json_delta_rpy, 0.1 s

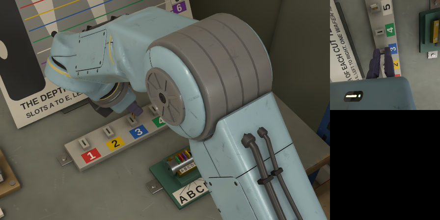R 636 -70 63, 1 -50 -87, -100 -1 0, 11. Camera 118 228 770, 52 -37 -77, -55 -83 3

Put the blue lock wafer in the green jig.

{"arm": {"position": {"x": -18.9, "y": -5.8, "z": 7.1}, "grip": 0.00}}
